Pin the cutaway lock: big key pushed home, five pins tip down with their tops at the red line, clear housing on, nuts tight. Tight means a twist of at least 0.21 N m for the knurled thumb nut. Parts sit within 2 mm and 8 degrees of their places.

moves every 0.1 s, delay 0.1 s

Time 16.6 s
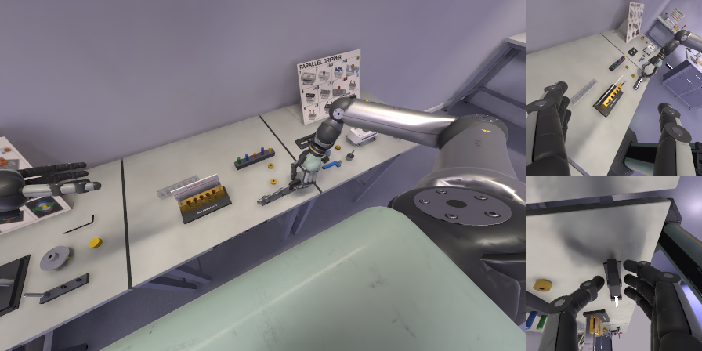C555 R537653350466590474547493412028t500476645i523522647m500522647r477522647e615567322 L398586307563551559578461451126t500576645i523426647m500426647r477426647e366540186

hold
hold
Rt500502500i500497500m500497500r500497500
Rt500504500i500495500m500495500r500495500
Ri500495500m500495500r500495500
Rt500504501i500494500m500494500r500494500
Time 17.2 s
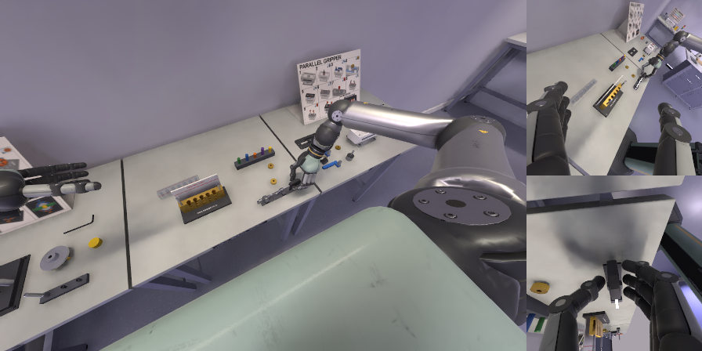C555 R537654350466590475547493412023t500478645i523519647m500519647r477519647e615568322 L398586306563551559578461451126t500576645i523426647m500426647r477426647e366540186

Rt500504501i500494500m500494500r500494500
Rt500504500i500494500m500494500r500494500
Rt500506500i500494500m500494500r500494500
Rt500506500i500494500m500494500r500494500
Rt500501500i500497500m500499500r500499500
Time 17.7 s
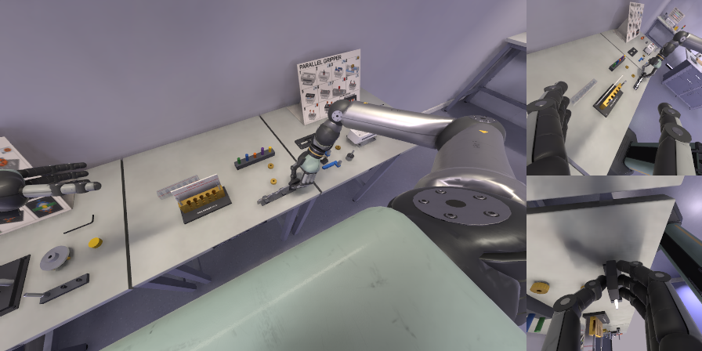C555 R537654350466590475547493412011t500483645i523512647m500512647r477512647e615568322 L398586307563551559578461451126t500576645i523426647m500426647r477426647e366540186

Rt500510496i500495498m500495498r500495498
R500500499t500521490i500490495m500489495r500489495
Rt500530483i500484492m500484492r500483492
R500495499t500529483
R499484499t500529483i500484492m500483492r500482492
R492478502t500529484i500484493
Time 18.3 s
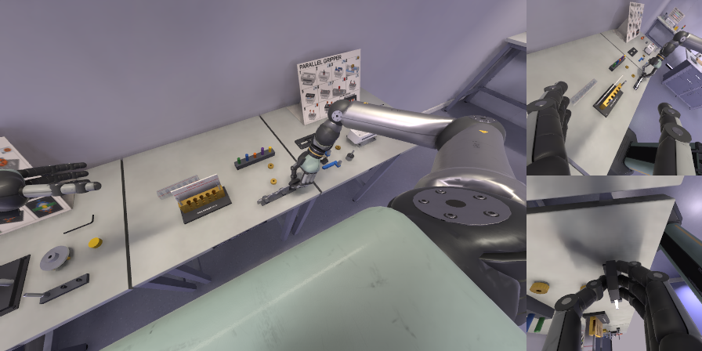C555 R537654350466590474547493412008t500485645i523510647m500510647r477511647e615568322 L398586306563551559578461451126t500576645i523426647m500426647r477426647e366540186

R476486508
R461495513e471504525
R456500516e465501528
R456501516e463503526
R460502512e465502522
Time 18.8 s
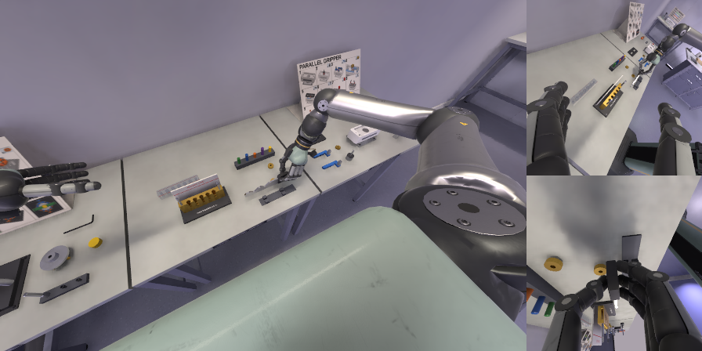C555 R522648355466591475547493412008t500485645i523510647m500510647r477511647e605568331 L398586307563551559578461451126t500576645i523426647m500426647r477426647e366540186

R469501509e472498517
R480499506e481500510
R489499503
R495500502
R499500501500500501500
